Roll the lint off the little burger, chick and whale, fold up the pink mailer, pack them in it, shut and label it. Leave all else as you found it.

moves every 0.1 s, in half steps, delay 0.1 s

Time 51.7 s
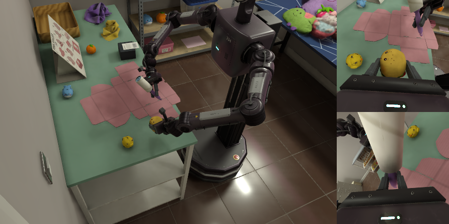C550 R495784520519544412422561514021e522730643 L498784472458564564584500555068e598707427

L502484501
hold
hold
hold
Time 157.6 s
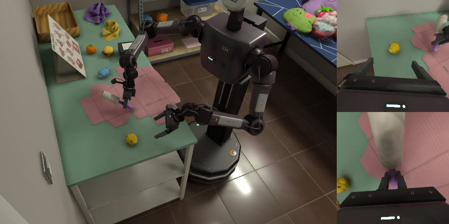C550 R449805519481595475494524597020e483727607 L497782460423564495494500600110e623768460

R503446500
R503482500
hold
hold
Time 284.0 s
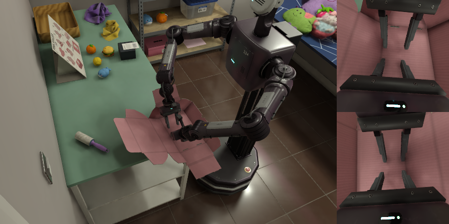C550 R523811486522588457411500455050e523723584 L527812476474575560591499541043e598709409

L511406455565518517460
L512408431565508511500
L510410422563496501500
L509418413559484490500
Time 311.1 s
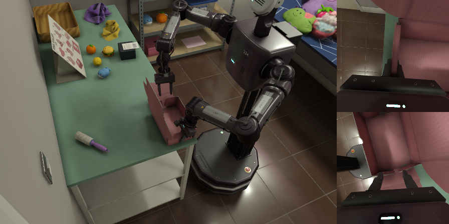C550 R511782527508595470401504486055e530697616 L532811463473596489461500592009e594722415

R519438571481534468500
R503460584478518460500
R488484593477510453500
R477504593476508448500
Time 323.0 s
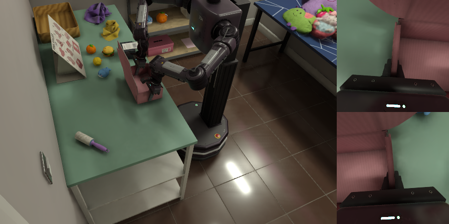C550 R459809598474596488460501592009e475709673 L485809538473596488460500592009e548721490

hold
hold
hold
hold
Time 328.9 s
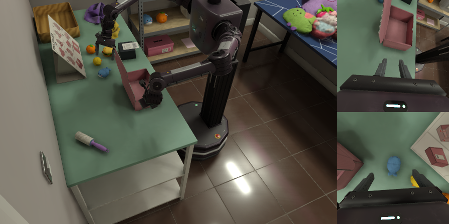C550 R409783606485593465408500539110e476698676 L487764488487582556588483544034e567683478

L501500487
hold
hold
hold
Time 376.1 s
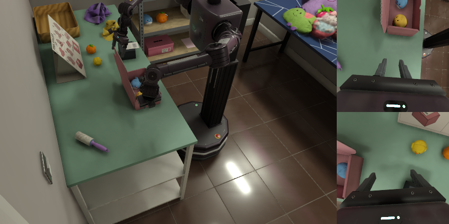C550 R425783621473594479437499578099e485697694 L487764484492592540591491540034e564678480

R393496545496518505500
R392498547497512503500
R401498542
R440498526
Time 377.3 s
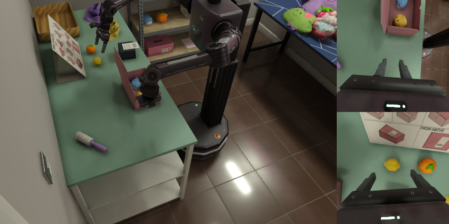C550 R395784632469593479446500584099e479698684 L487764484492592539591491540034e564678480

R475598482
R477582483
R483556488
R492530492
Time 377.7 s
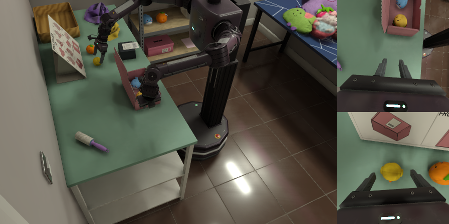C550 R389806628469593479446501584099e475708672 L487764484492592539591491540034e564678480

hold
hold
R504496502502500501460
R502498501502500501460
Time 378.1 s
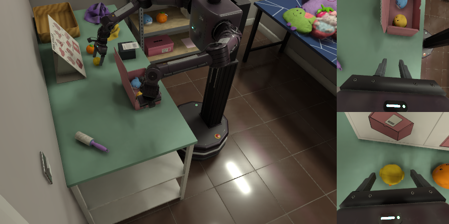C550 R389808628469593479446500584099e474711669 L487764484492592539591491540034e564678480

R502498501500500500460
hold
R504498502500500500460
R504498502500500500466
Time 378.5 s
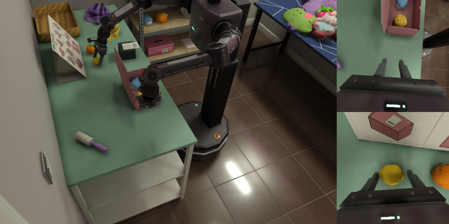C550 R388808628469593480446500584081e474711668 L487764484492592540591491540034e564678480

hold
hold
hold
hold
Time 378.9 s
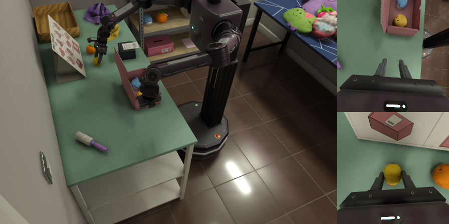C550 R389808628469593480446500584048e474711668 L487764484492592540591491540034e564678480

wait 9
R504498500
R505498498
hold
hold
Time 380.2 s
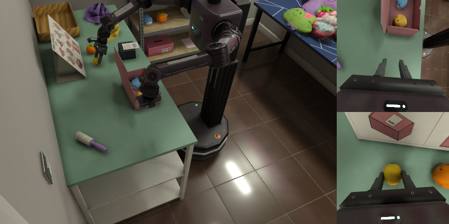C550 R389808628469593480446500584048e474711668 L487764484492592540591491540034e564678480

hold
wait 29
R504490502
R506448501
R513402501500498500500
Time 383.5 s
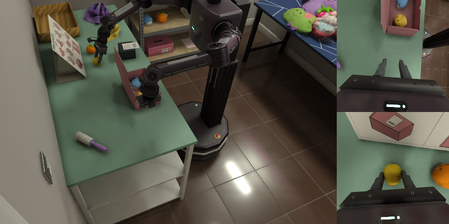C550 R389808628469593480446500584048e474710669 L487764484492592540591491540034e564678480

R535388504503482499500
R563402506506466496500
R590426500509458495500e523452547
R607448490509454495500e527460549
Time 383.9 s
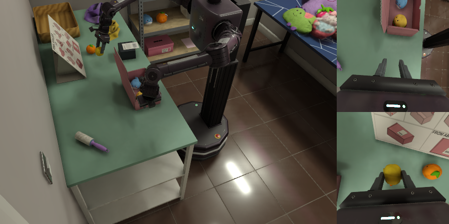C550 R398785628473594478432498574048e477698680 L487764484492592540591491540034e564678480

R615470476507452494500
R620486465505452493500
R621492459503452493500
R620494456502452495500
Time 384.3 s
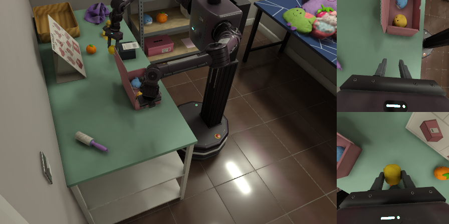C550 R423779622485596475411498546048e484692691 L487764484492592540591491540034e564678480

R613494447502452496500
R608494438500452496500
R598496425498452495500e480488467
R588498414497452497500
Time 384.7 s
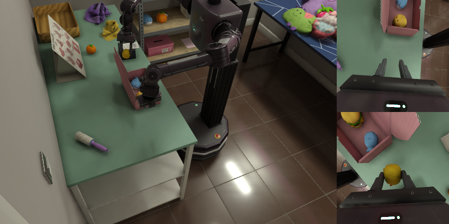C550 R444778612495596473401500516048e485692693 L487764484492592539591491540034e564678480

R577496405495452498500
R572496401495452498500
R568496399493454497500
R565494397490454498500
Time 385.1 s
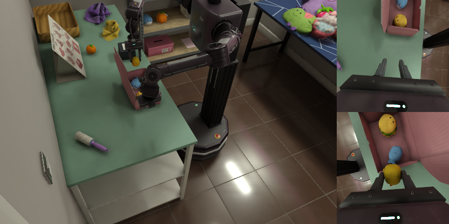C550 R463777589509595471403502475048e478690681 L487764484492592540591491540034e564678480

R561492396490456498500e474494410
R553496399490462498500e480494406
R530526417494476499500e485514415
R505558439
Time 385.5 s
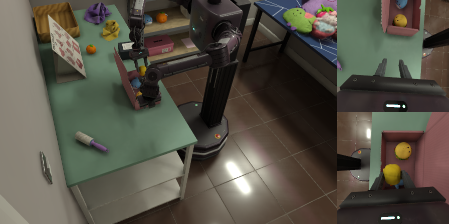C550 R475777566520593469415500447048e473689661 L487764483492592540591491540034e564678480

R496570470
R496564494
R498538504
R502512505
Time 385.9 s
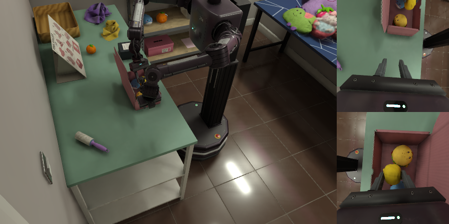C550 R474791560521593469416501445048e471696650 L487764483492591540591491540034e564678480

hold
hold
hold
hold
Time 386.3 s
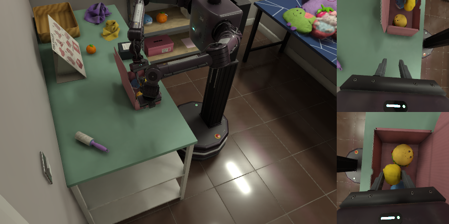C550 R475792560521593469416500445048e471697650 L487764483492591540591491540034e564678480

R498498504
R498498504
R498498504
hold
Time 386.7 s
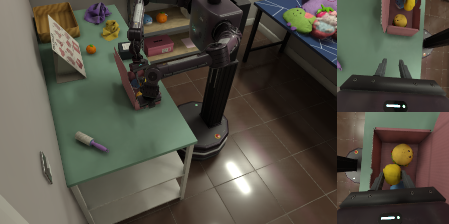C550 R474792560521593469416500446048e471697650 L487764483492591540591491540034e564678480

hold
hold
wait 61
R501514503
R501534503
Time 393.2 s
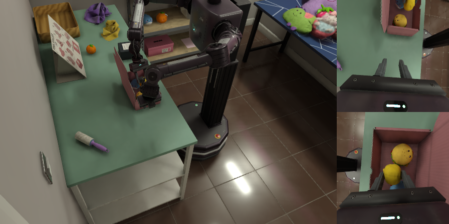C550 R474792560520593469416500446048e471697650 L487764483492591540591491540034e564678480

R501556503
R501566503
R501552503
R501530503499500502534
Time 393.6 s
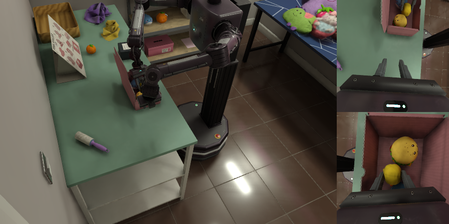C550 R474803560521593469416501446048e471703648 L487764483492591540591491540034e564678480

hold
R501502503
hold
hold
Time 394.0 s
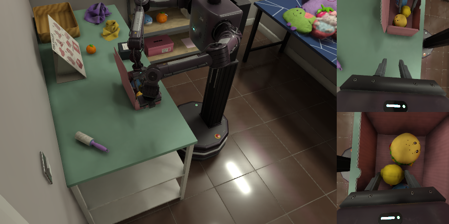C550 R474807560520593469416500445074e471705647 L487764483492591540591491540034e564678480

hold
hold
hold
R503492503
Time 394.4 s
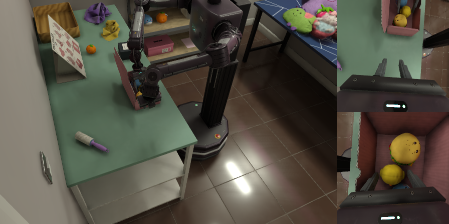C550 R474807560520593469416500446082e471705647 L487764483492591540591491540034e564678480

R501464503
R501440503
R501454503
R501482503
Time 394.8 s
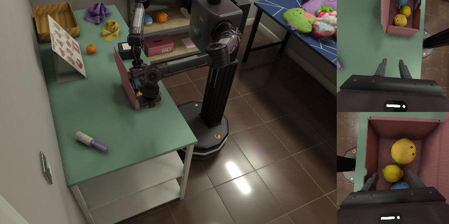C550 R474800560520593469416500446082e471702649 L487764483492591540591491540034e564678480

hold
hold
R501478503 L476484531509508504500
R503454503 L452468555515514505500
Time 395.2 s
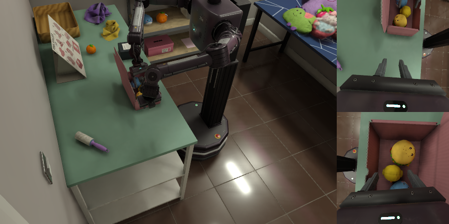C550 R474798560520593469416500446082e471701649 L487764484492591541592491539034e564678480

R501444503 L445466561512510488500
R499448506499504497460 L448472560505502474500
R495450522495532481460 L441486559493492490500
R494452539494562464460 L442498553480486515500
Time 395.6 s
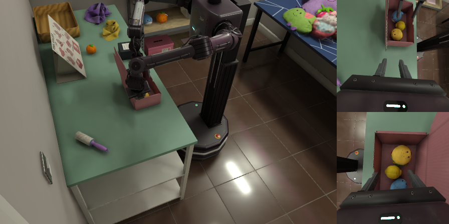C550 R474786561521592467414501449082e471696652 L474758497503588547592479533034e546676491

R496450549494576454500e514522602 L467498531485488520500
R496450549494576449460e522520599 L491494511
R490450548496574444471 L502498501499498502500
R484452546498570440500
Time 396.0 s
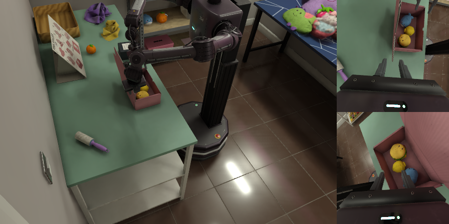C550 R472776571528581449406534501042e475699674 L467758502491592539591491541034e548678489

R477454542499566436500
R472452540501564433500
R464450532503560429500
R455452524503556427500
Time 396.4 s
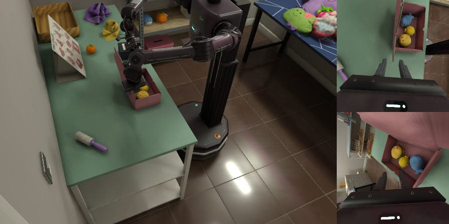C550 R466765580535565433444572541034e482703690 L467758502492592539591491541034e548678489

R448456514504552425500
R444460508504548421500
R442460507506542417500
R442460507506538415500
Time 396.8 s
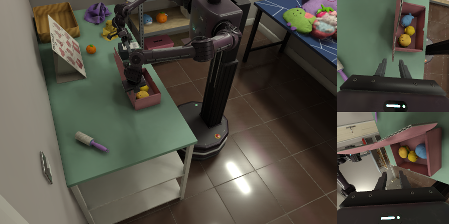C550 R454756583539545420512584553034e485707693 L467758502492592539591491541034e548678489

R443458506508534416500
R443458506509530414500
R443458506508524412500
R445460500507518409500
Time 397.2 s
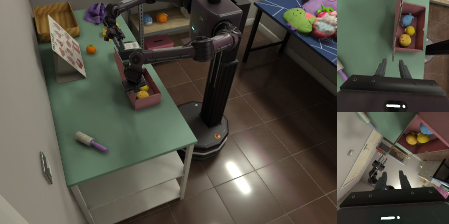C550 R442748585541527413565558549034e482712687 L467758502492592539591491541034e548678489

R457462474507514409500
R471468452509510414500e476522424
R489480460505504443500e486516448
hold
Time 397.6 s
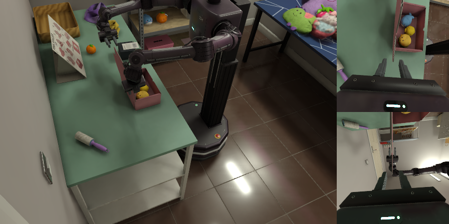C550 R431740579541501409591495541034e477717673 L467758502492592539591491541034e548678489

hold
hold
hold
hold
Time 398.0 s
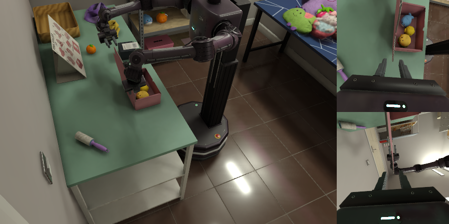C550 R431739578541500409591491541034e476718671 L467758502492592539591491541034e549678489

R505498498
R508498497 L503500499
hold
R507498499
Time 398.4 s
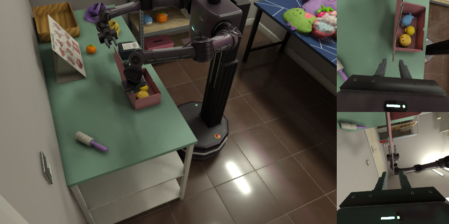C550 R431740578541500409591492541034e477718671 L467758502492592539591491541034e548678489

hold
hold
R514498482 L505526513499496502496
R524498465 L505552524498494504490
R527498457 L503554523
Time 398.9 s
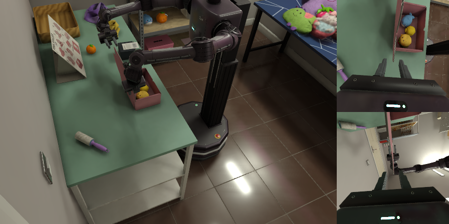C550 R432739577541500409591492541034e477719671 L467760503491592539590491542034e549679488

R524496460499500502466 L499540517499498502466
R515498476 L500522511
R507500494500500500500 L502506505
hold
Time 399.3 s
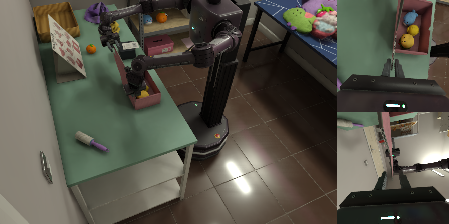C550 R436740569541500409591492541034e478723670 L467770507489592538590492544003e549684487

hold
hold
hold
hold
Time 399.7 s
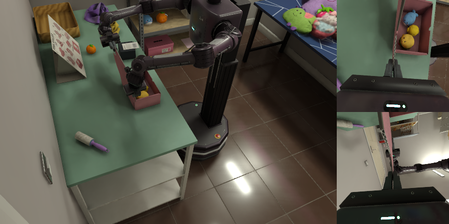C550 R436740569541500409591492541002e478723670 L467770507489592538590493544002e549684487

R505498502498500505500
R520498509486500533500
R535502515474500560500
R540508518468498573500
